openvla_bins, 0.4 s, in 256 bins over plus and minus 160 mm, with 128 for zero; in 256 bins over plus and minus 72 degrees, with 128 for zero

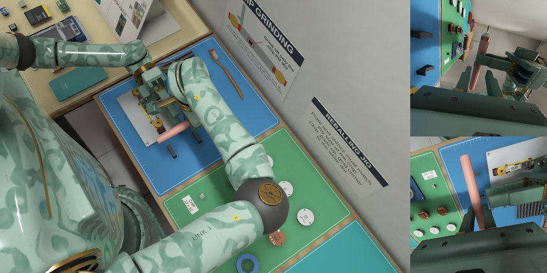R -36 -38 928, -2 37 93, -54 -79 29, 19. L -77 -53 934, 54 79 -29, 4 -37 -93, 33. Base. Camera 990, 3 -37 -93

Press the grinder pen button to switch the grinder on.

128 128 128 128 128 128 0 142 149 123 128 128 128 62 128 128 128
